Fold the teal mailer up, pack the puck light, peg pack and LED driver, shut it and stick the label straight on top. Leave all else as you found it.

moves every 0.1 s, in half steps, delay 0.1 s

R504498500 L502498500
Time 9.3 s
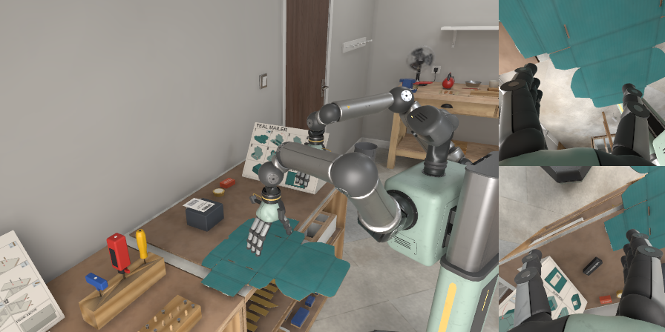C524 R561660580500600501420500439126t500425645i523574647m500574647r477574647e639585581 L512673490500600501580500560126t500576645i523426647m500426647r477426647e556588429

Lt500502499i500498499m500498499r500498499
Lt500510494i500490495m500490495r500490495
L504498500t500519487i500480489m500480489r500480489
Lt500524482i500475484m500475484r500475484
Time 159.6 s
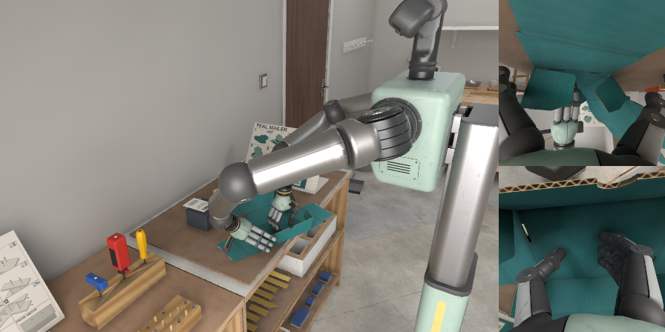C524 R527703558498600501417499444049t500465645i523533647m500532647r477533647e581599596 L494699536541569560424491564126t500602625i523399630m500400630r477393624e491597440

Lr500502501
Lr500503502
L500500503r500504503
L498500504
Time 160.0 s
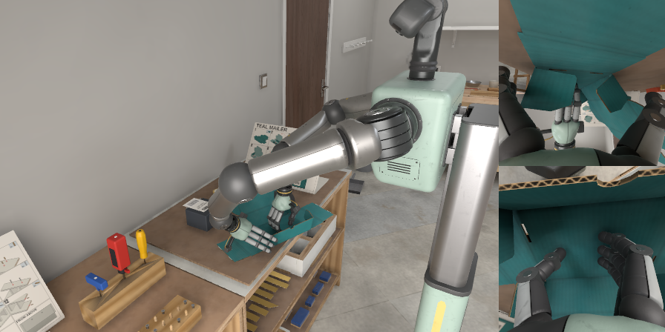C524 R527703558498600501417499444049t500465645i523533647m500532647r477533647e581599596 L495699536541569560424491564126t500602625i523399630m500400630r477396627e491597440

hold
L500502503
hold
Rm500500499
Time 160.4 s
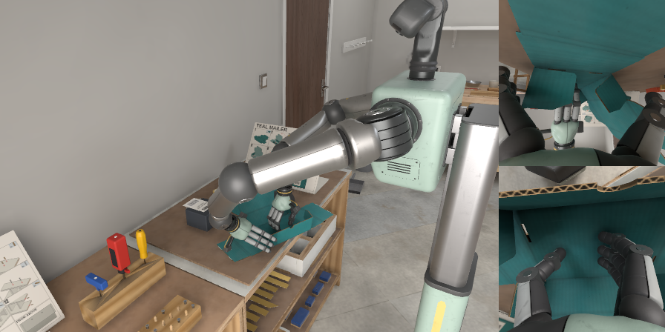C524 R527703558498600501417499444049t500465645i523533647m500532647r477533647e581599595 L494699536541569559424491564126t500602625i523399630m500400630r477398629e491597440

L502504503499502498500
L505510511499514491500
Rm500501501 L509516516497524485500
Rm500501501 L511516519496526483500
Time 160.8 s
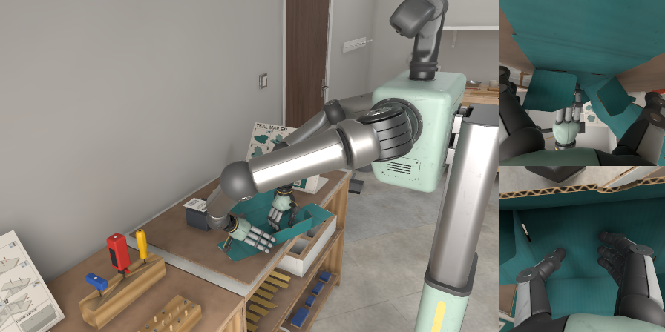C524 R527703558498600501417499444049t500465645i523533647m500532646r477533647e581599596 L495701537549567556428495569126t500602625i523399630m500400630r477398629e491598444

L514512520495526486500r500499499
L516506516499526491500
L515500511499522496500
L512500506499512498500
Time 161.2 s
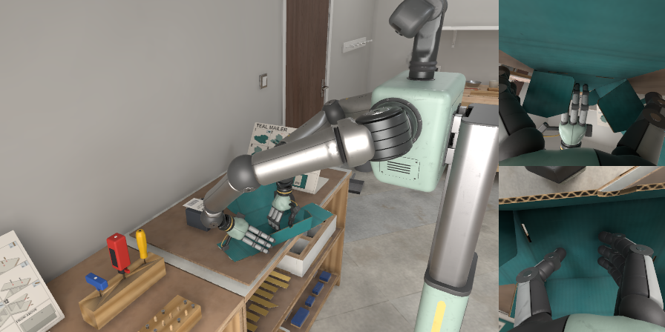C524 R527703558498600501417499444050t500465645i523533647m500533647r477533647e581599596 L499703540565563543443502582126t500602625i523399630m500400630r477398629e494601462

Lr500498499
Rt500500501 L501500502
Lr500499499
hold
L501500502500500500500i500503502m500503502r500502501
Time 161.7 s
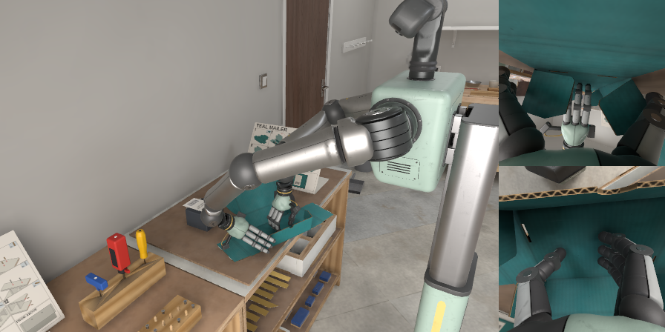C524 R527703558498600501417499444050t500466645i523533647m500533647r477533647e581599596 L500703540566563541446502584126t500603625i523399630m500400630r477396627e495601466

L502496499503500498500i500507504m500507504
L502494499505498497500i500510506m500510506
L502492499502498496500i500511507m500512507
Rt500499501 L500492497502498496500t500498502i500499500m500499500r500501501
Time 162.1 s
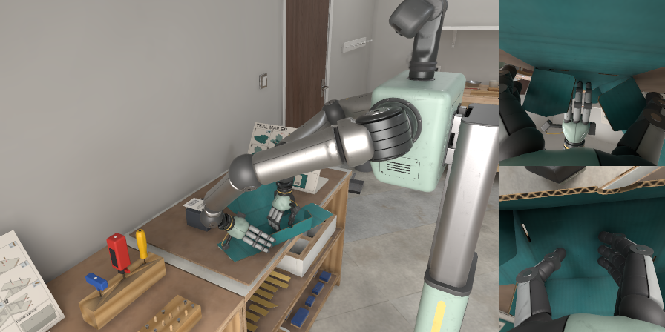C524 R527703558498600501417499444050t500466645i523533647m500533647r477533647e581599596 L500702540567561543445501584126t500603625i523407634m500407634r477399629e495602464

L499492498503498498500t500495504i500498499m500498499r500502502
L499494498503498498500
L499492498t500495504i500501500m500501500r500504503
L499490498502500499500
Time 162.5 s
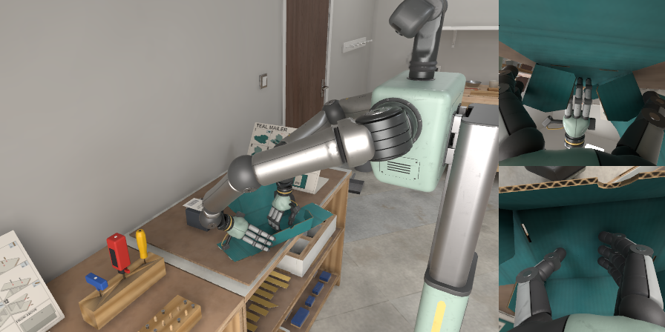C524 R527703558498600501417499444050t500466645i523533647m500533647r477533647e581599596 L499700539568558545444501583126t500600627i523406634m500407635r477400630e494602462

L497490500502498499500
L500492500502498499500t500497503i500502501m500502501r500503502
L500496500r500502501
Lt500497502i500502501m500502501r500502501
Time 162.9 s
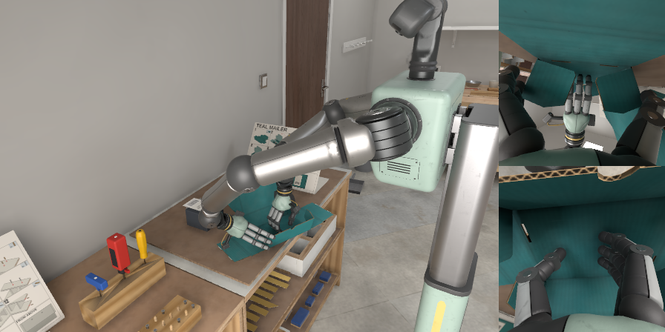C524 R527703558498600501417499444050t500465645i523533647m500533647r477533647e581599596 L499698539568558546443501582126t500597629i523409635m500409635r477403633e494601460

Lt500497502i500503501m500503501r500503501
Lt500497502i500502501
Lm500502502r500502501
Lm500501501
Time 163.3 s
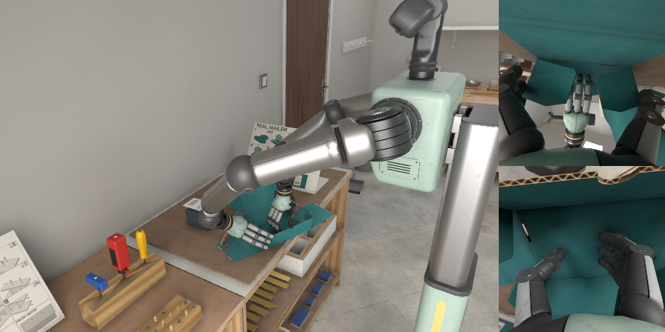C524 R527703558498600501417499444050t500466645i523533647m500533647r477533647e581599596 L499698539568557546443501582126t500596631i523411636m500411636r477406634e494601460

Li500501501
Lm500502501
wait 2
Lr500502501
Ri500507502 L502500503m500501501
hold
Lt500498502
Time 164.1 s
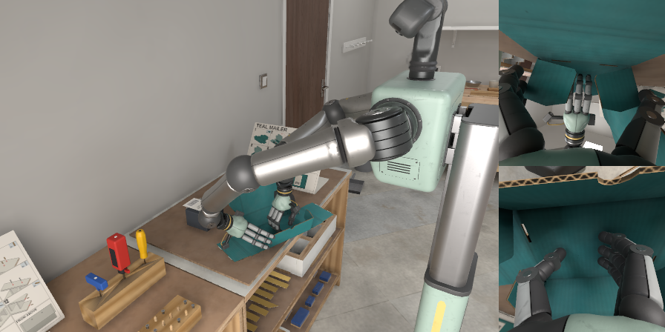C524 R527703558498600501417499444050t500465645i523533647m500533647r477533647e581599596 L499698539568557546443501582126t500596631i523412637m500411637r477406634e494601460

Lm500502501
hold
Rt500499502 Lt500497502i500501501r500502501
Lm500502501
Lt500498502m500501501
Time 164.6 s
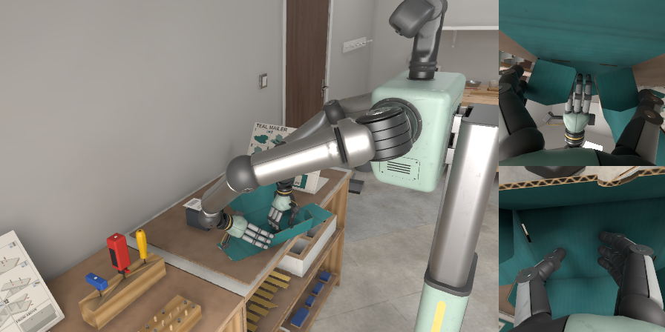C524 R527703558498600501417499444050t500465645i523533647m500533647r477533647e581599596 L499698539568557546443501582126t500595631i523412638m500411637r477407634e494601460

L504502502t500500501i500500499m500500501r500499500
Lt500501499i500499499m500499499r500499499
Lt500501499i500498498m500499499r500498499
Lt500501498i500497498m500499498r500498499
Lt500502498i500497498m500498498
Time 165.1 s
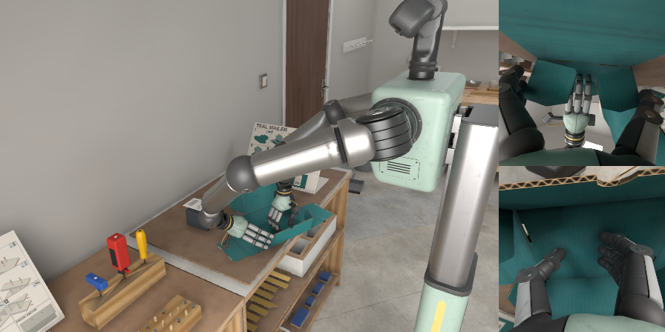C524 R527703558499600501417499444050t500465645i523533647m500533647r477533647e581599595 L499698539568557546443501582126t500596631i523412637m500411637r477406634e494601460

Lt500504496i500495497m500495497r500495497
Lt500507494i500488494m500489494r500493496
Lt500505495i500489494m500490494r500494496
Ri500507501 L498500501t500503497i500492495m500493495
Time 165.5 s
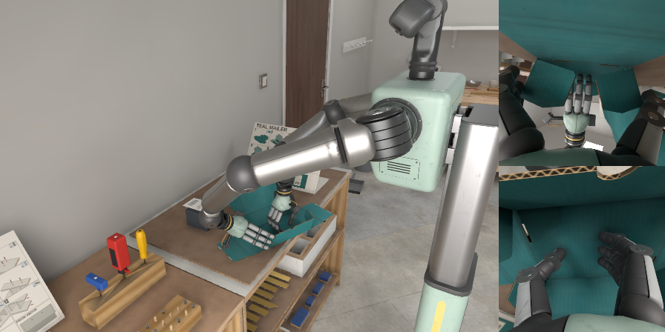C524 R527703558499600501417499444050t500465645i523533647m500533647r477533647e581599595 L499698539568557546443501582126t500600627i523406634m500405633r477401631e494601460

Rt500498501 Lm500497498
Lm500497498
L501502502
L499508506497500500500
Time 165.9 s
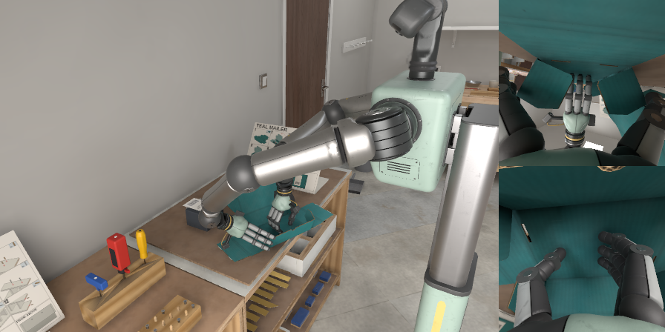C524 R527703558499600501417500444050t500465645i523533646m500533647r477533647e581599595 L499698539568557546443501582126t500602625i523398629m500399629r477398629e494601460

L497514507494500499500
L497516507493500497500
Rr500499500 L499514508494500499500
Ri500507502 L500510507
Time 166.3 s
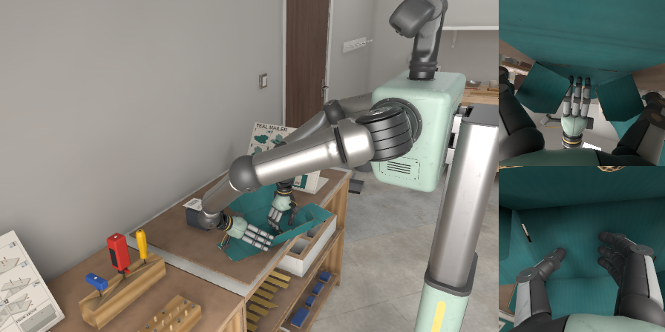C524 R527703558498600501417499444050t500465645i523533646m500533647r477533647e581599595 L499700540569558544444505582126t500602625i523398629m500398628r477397628e495603464

L503508505
L508506504501500502500r500503503
L508504504r500504503
Rt500499501 L506504505
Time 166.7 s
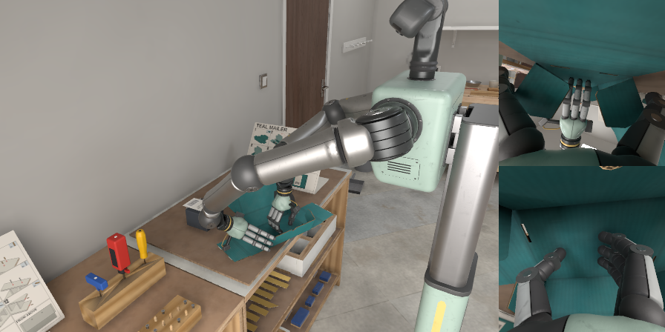C524 R527703558498600501417499444050t500465645i523533646m500533647r477533647e581599595 L500701540570558542444507583126t500602625i523398629m500398628r477395626e496603466

Rr500501500 Lr500506504
Lr500505504
Lr500505504
hold
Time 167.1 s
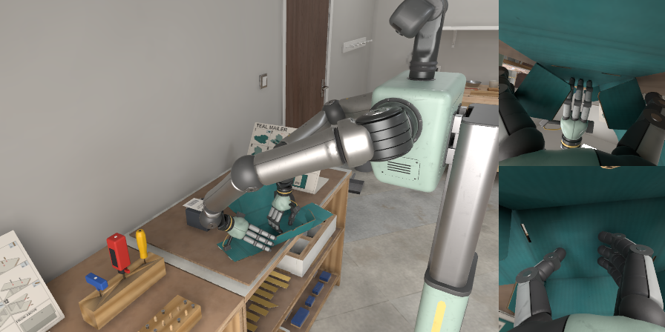C524 R527703558498600501417499444050t500465645i523533646m500533647r477533647e581599595 L501701540570558542444507583126t500602625i523398629m500398628r477397628e496603466

Li500508507m500508507r500503503
Ri500508502 Li500513510m500513510r500506506
Rm500501500 Li500514510m500513510r500506506
Li500511508m500517511r500506506
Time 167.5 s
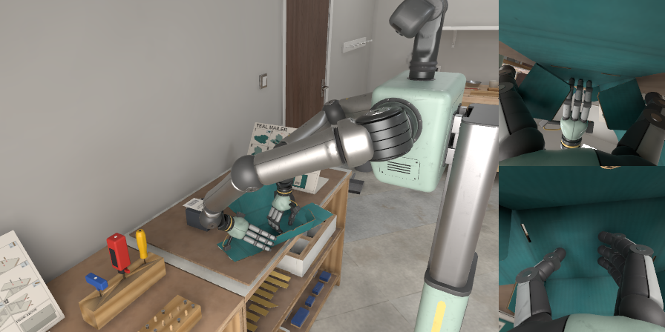C524 R527703558498600501417499444050t500465645i523533646m500533647r477533647e581599596 L501701540570558542444507583126t500602625i523406636m500401632r477395627e496603466

Li500506504m500517511r500509508
Lm500517511r500511509
Lm500518511
Lm500518510r500507506
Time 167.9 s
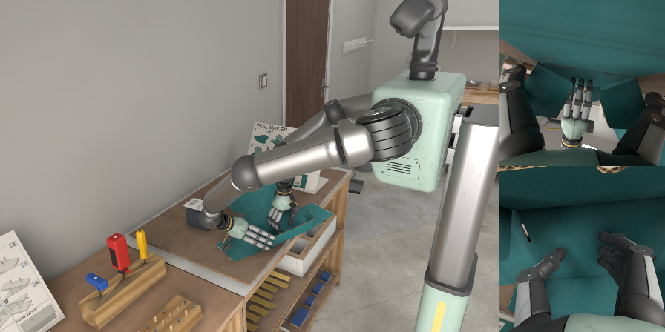C524 R527703558498600501417499444050t500465645i523533646m500533646r477533647e581599596 L500701539570558541445508583126t500602625i523414641m500406635r477398630e496603466

Lm500518510r500505504
hold
Rr500499500
hold
